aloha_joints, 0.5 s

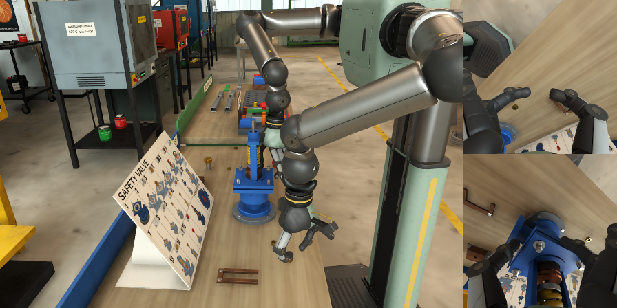R joints 93 4 -115 110 -63 -14 77, 401 36 915, 12 6 -99, -45 89 0, 67, tips 0 -43 142, 23 102 129, 0 41 143, -23 103 129. L joints 90 71 -121 111 -61 -10 -18, 402 403 874, 0 -1 -100, 82 58 -1, 27, tips 0 24 129, 23 -103 129, 0 -21 131, -23 -102 130. Torso joints 825. Base. Camera 586 1058 1434, -6 -91 -40, -100 8 -4
[1.577, 1.246, -2.111, 1.935, -1.060, -0.177, -0.313, 0.22, 0.000, 0.024, 0.129, 0.023, -0.103, 0.129, 0.000, -0.021, 0.131, -0.023, -0.102, 0.130, 1.619, 0.075, -2.013, 1.921, -1.107, -0.239, 1.338, 0.53, 0.000, -0.043, 0.142, 0.023, 0.102, 0.129, 0.000, 0.041, 0.143, -0.023, 0.103, 0.129, 0.825, 0.000, 0.000, 0.000]

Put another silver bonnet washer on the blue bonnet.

[1.572, 1.242, -2.113, 1.933, -1.055, -0.180, -0.312, 0.22, 0.000, 0.024, 0.129, 0.023, -0.103, 0.129, 0.000, -0.021, 0.131, -0.023, -0.103, 0.129, 1.671, 0.441, -2.087, 2.207, -0.984, -0.357, 1.095, 0.53, 0.000, -0.043, 0.141, 0.023, 0.101, 0.130, 0.000, 0.041, 0.143, -0.023, 0.103, 0.129, 0.828, 0.000, 0.000, 0.000]
